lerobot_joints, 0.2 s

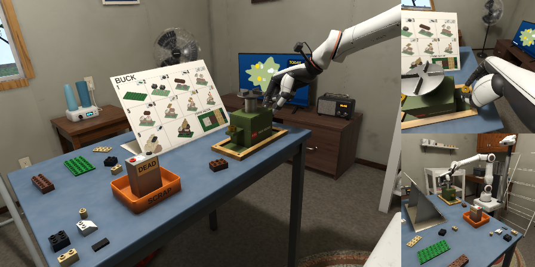R joints 26 -6 115 31 44 -27, 610 -102 95, 22 46 -86, 90 -44 0, 9, tips 21 45 176, 22 88 178, 9 63 89, -14 60 80, -31 59 72. Torso joints 251. Base. Camera 70 690 398, 71 -60 -37, -67 -74 -9
{"j1.pos": 26.0, "j2.pos": -5.5, "j3.pos": 114.6, "j4.pos": 30.7, "j5.pos": 43.6, "j6.pos": -27.2, "grip.pos": 7, "thumb_x.pos": 20.8, "thumb_y.pos": 45.4, "thumb_z.pos": 176.4, "index_x.pos": 22.4, "index_y.pos": 88.5, "index_z.pos": 178.0, "middle_x.pos": 9.4, "middle_y.pos": 62.8, "middle_z.pos": 89.4, "ring_x.pos": -13.9, "ring_y.pos": 60.0, "ring_z.pos": 80.2, "little_x.pos": -31.0, "little_y.pos": 59.5, "little_z.pos": 72.4, "t1.pos": 251.1, "forward.pos": 0.0, "left.pos": 0.0, "turn_left.pos": 0.0}

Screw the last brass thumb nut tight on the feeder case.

{"j1.pos": 22.0, "j2.pos": -9.6, "j3.pos": 118.4, "j4.pos": 21.2, "j5.pos": 34.0, "j6.pos": -5.3, "grip.pos": 0, "thumb_x.pos": 23.1, "thumb_y.pos": 60.8, "thumb_z.pos": 172.0, "index_x.pos": 24.3, "index_y.pos": 74.5, "index_z.pos": 173.9, "middle_x.pos": 9.4, "middle_y.pos": 63.3, "middle_z.pos": 88.9, "ring_x.pos": -14.4, "ring_y.pos": 61.1, "ring_z.pos": 79.6, "little_x.pos": -30.4, "little_y.pos": 59.1, "little_z.pos": 72.6, "t1.pos": 251.2, "forward.pos": -0.2, "left.pos": -0.2, "turn_left.pos": 0.0}
